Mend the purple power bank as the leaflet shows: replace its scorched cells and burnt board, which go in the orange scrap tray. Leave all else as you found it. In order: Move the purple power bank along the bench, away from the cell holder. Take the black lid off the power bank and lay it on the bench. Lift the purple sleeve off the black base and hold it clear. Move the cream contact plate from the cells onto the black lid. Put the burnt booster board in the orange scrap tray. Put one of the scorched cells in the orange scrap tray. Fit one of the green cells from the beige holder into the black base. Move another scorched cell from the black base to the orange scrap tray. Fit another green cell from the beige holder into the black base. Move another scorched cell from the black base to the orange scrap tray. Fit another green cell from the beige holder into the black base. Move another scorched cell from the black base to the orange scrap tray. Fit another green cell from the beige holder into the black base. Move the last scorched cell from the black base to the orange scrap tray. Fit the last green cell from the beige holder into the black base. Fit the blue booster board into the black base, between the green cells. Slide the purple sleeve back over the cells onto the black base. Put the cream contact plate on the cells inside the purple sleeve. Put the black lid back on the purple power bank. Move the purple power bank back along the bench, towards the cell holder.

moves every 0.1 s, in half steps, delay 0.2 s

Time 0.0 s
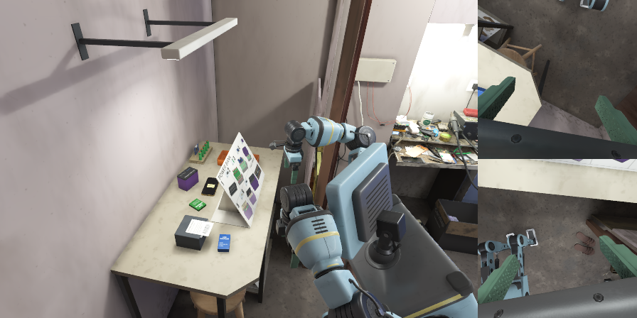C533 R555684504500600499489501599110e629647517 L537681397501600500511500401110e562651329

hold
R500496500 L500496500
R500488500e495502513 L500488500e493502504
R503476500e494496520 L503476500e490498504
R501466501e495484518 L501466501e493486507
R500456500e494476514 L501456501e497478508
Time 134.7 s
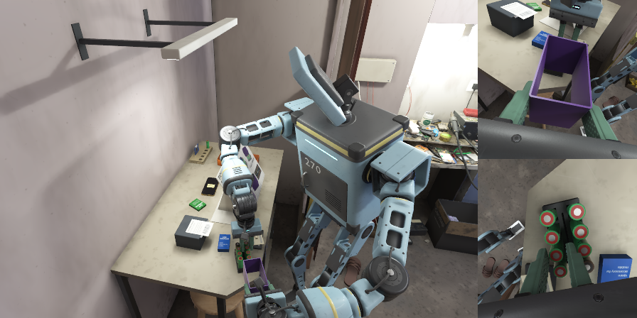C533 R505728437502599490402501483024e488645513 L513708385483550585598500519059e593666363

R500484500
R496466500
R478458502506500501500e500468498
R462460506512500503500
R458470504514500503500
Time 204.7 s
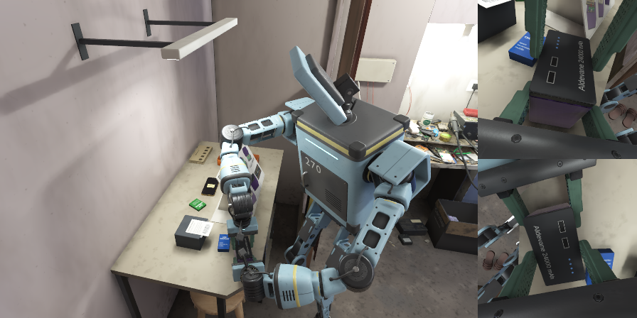C533 R501721435501600498401501484059e490642509 L503733429486550585599500516059e583680377

R496480502
R490486497502500502500
R481494492
R477498488502500500500
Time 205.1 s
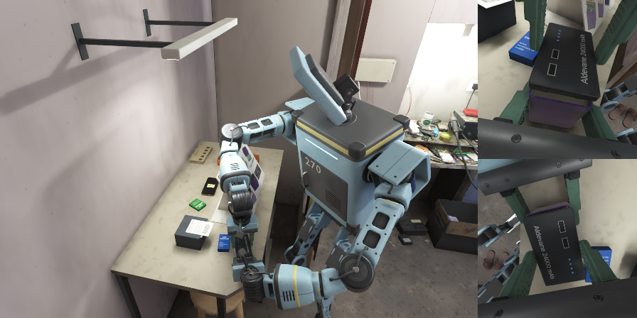C533 R500718435501600498401501484059e490640509 L503733429486550585599500516059e583680377

R479498490502498500500
R487498495
R496500498500500502500
hold
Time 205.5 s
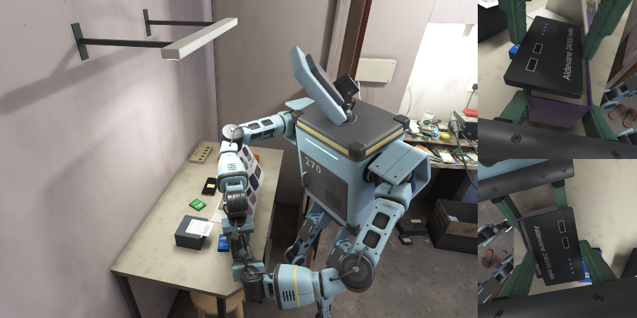C533 R496717433501600500401501484059e491641507 L503733429486550585599500516059e583680377

hold
R514502503496500502500e496490504
R529504505492500505500
R527506505491500507500
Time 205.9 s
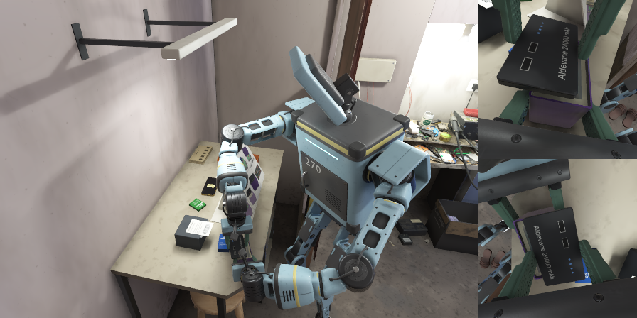C533 R496718433500600499401500484059e491640508 L503733429486550585599500516059e583681377

R515508505492500505500
R506510501496500502500
R502508500
R504504500
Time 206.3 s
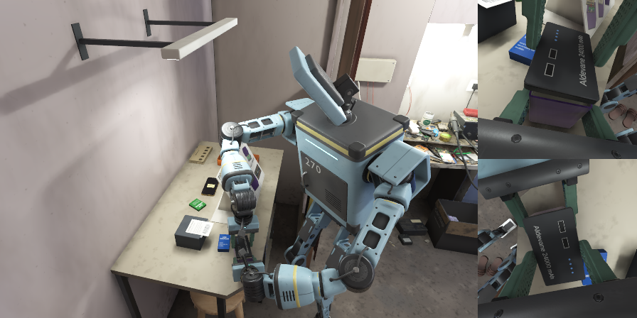C533 R500719434495600494401494484059e490640510 L503733429486550585599500516059e583681377

R506502501500500498500
R504502502501500492500
R500504502501500488500
R498504504501500492500
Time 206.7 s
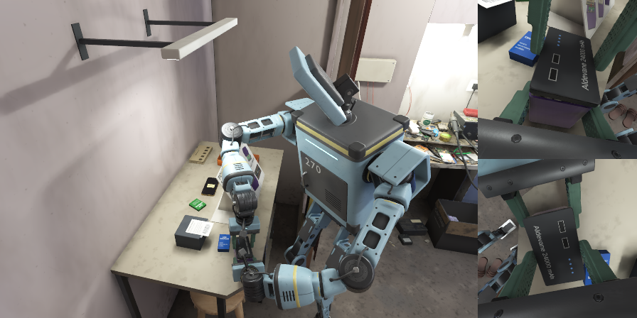C533 R501720434496600493401495484059e490640510 L503733429486550585599500516059e583681377

R497502506502500498500
R498504502508500501500
R498506500512500501500
R500506500510500501500
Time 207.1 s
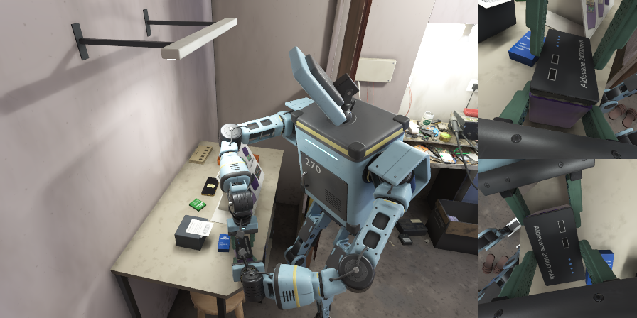C533 R501721435501600495401500484059e490642510 L503733429486550585599500516059e583681377

hold
hold
hold
R500506500
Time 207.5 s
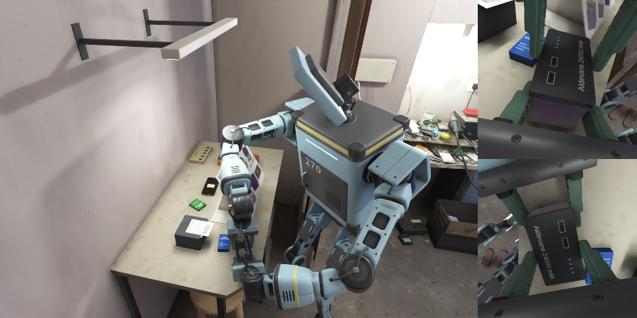C533 R501721435500600500401500484059e491642507 L503733429486550585599500516059e583681377

R500508498
R500510498
R500514500
R500516500
R500518500
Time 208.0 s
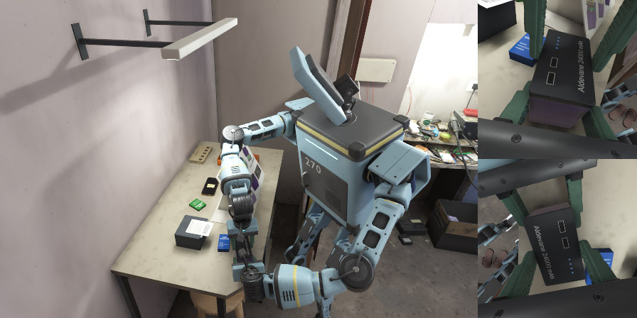C533 R501722435500600500401500484059e491642507 L503733429486550585599500516059e583681377

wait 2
R500508500
R500502500
R500498500
R500496500
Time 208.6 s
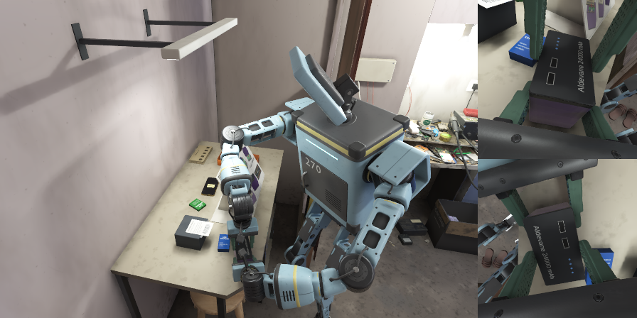C533 R501722435500600500401501484059e491642507 L503733429486550586599500516059e583681377

hold
hold
R500500500
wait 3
R500500500500500500510 L500500500500500500515
R500500500500500500509
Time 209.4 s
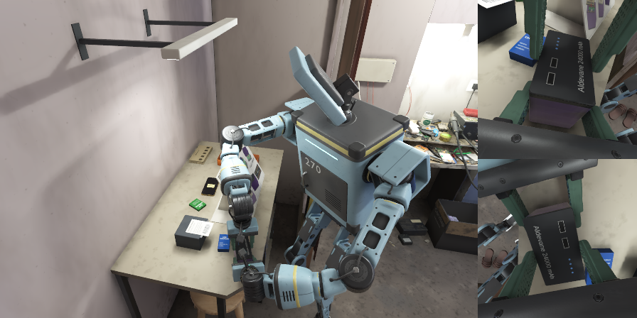C533 R501722435500600500401500484059e491642507 L503733429486550585599500516059e583681377

hold
hold
R500508500 L501498494
R500522500 L506486475
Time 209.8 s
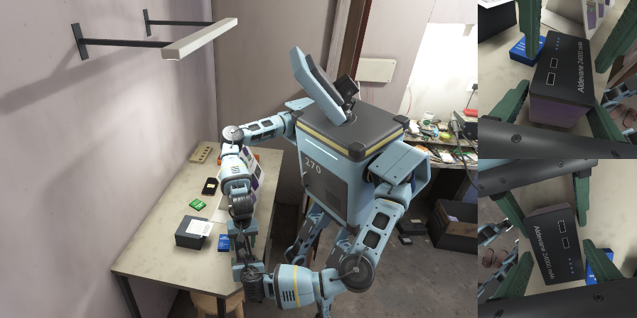C533 R501722435500600500401501484068e491642507 L503733429486550585599500516074e583681377

R500530500 L509472453
L514462434
L519462432
R500500500 L527470447
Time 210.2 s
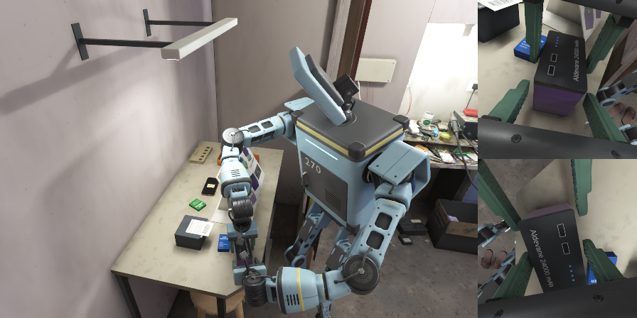C533 R501726435501600500401501484068e491645507 L505727420486550585599500516074e586677373

L527482467
hold
L504498498
R500500500500500500482
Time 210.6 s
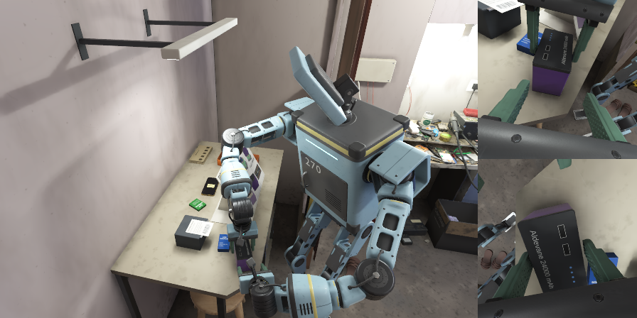C533 R501726435500600500401500484068e491645507 L509723412486550585599500516074e591675368

L500500500
hold
hold
hold
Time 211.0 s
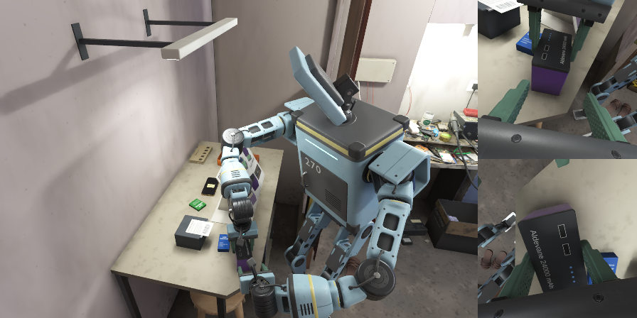C533 R501726435500600500401500484060e491645507 L509723412486550585599500516074e591675368

hold
R500496500
R500490500
R500484500
R500474500
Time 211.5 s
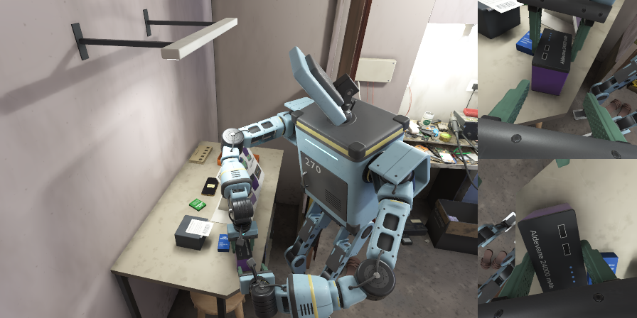C533 R501726435500600500401501484060e491645507 L509723412486550585599500516074e591675368

R500456500
R494436503
R472428519500504500500e487456527
R447430537500508500500e480454546
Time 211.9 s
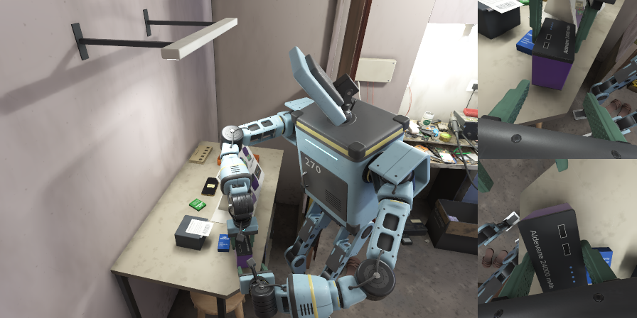C533 R500717435500600500401500484060e490640509 L509723412486550585599500516074e591675368

R429436551500510500500e478462558
R423444556500512500500e482470562
R423448556500512500500e486474562
R423448558500512502500e488476559
